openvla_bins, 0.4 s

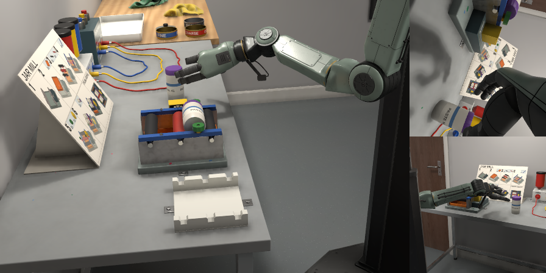R -39 -198 1587, -63 7 77, -71 34 -61, 74, tips 19 9 148, 31 102 150, 8 103 150, -13 48 80. Base. Camera 646, -5 -89 -45

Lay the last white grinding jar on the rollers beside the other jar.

107 137 157 128 129 126 165 128 128 128 128 128 128 128 128 128 128 128 128 128 128 128
